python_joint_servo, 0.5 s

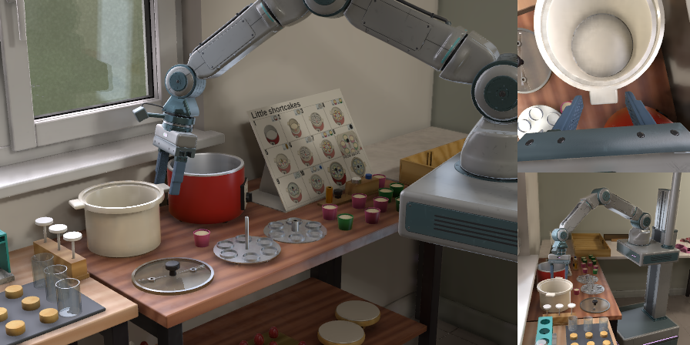R joints -12 59 10 70 3 43 -50, 691 241 795, 9 22 -97, 91 -42 -1, 64. Torso joints 484. Base. Camera -371 1484 1343, 53 -79 -31, -83 -55 -1
arm.servo_j([-0.204, 1.025, 0.180, 1.228, 0.052, 0.746, -0.880])
arm.gripper.move(0.064)
torso.move(0.484)
base.move(0.000, 0.000, 0.000)

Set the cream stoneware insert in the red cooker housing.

arm.servo_j([-0.229, 1.162, 0.176, 1.141, 0.043, 0.691, -0.874])
